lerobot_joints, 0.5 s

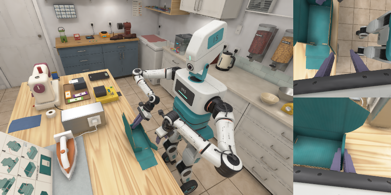R joints 84 30 -101 125 40 -87 99, 471 -81 38, 61 1 -79, 2 -100 0, 9. L joints 82 54 -75 126 97 -86 -3, 355 139 99, -2 -26 -96, -97 -25 9, 56. Torso joints 397. Base. Camera 704 656 874, -33 -73 -59, -92 38 4
{"right_j1.pos": 84.0, "right_j2.pos": 30.4, "right_j3.pos": -100.6, "right_j4.pos": 125.3, "right_j5.pos": 40.0, "right_j6.pos": -86.7, "right_j7.pos": 98.9, "right_grip.pos": 7, "left_j1.pos": 81.7, "left_j2.pos": 54.0, "left_j3.pos": -74.9, "left_j4.pos": 125.9, "left_j5.pos": 97.0, "left_j6.pos": -85.6, "left_j7.pos": -3.5, "left_grip.pos": 44, "t1.pos": 396.7, "forward.pos": 0.0, "left.pos": 0.0, "turn_left.pos": 0.0}

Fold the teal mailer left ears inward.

{"right_j1.pos": 83.8, "right_j2.pos": 30.4, "right_j3.pos": -100.8, "right_j4.pos": 125.1, "right_j5.pos": 39.6, "right_j6.pos": -86.5, "right_j7.pos": 99.0, "right_grip.pos": 0, "left_j1.pos": 75.4, "left_j2.pos": 54.7, "left_j3.pos": -80.5, "left_j4.pos": 123.6, "left_j5.pos": 87.6, "left_j6.pos": -80.3, "left_j7.pos": -21.5, "left_grip.pos": 44, "t1.pos": 397.9, "forward.pos": 0.0, "left.pos": 0.0, "turn_left.pos": 0.0}
